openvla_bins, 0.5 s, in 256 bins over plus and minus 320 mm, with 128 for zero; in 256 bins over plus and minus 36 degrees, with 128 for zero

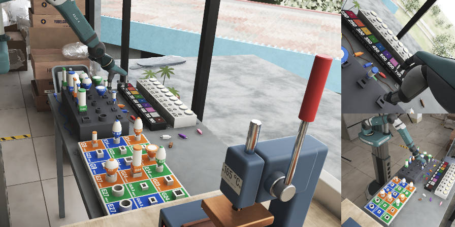R -248 -114 1629, -9 90 43, 83 -17 53, 43, tips 15 7 124, 15 86 125, 7 44 74. Base. Camera 787, 10 -90 -42

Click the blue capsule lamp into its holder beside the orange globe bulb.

128 128 128 128 128 128 114 128 128 128 128 128 128 128 128 128 112 128 128
